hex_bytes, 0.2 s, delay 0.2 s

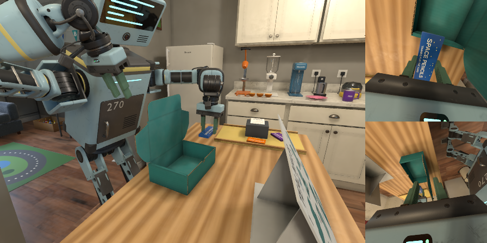R -175 83 538, 21 91 35, -86 1 51, 36. L 116 295 799, -2 100 0, -88 -2 48, 44. Base. Camera 1274, 0 30 95, 100 1 0

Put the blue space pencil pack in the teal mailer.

800800800800800800AC7ABE86181D800800800A87800800800
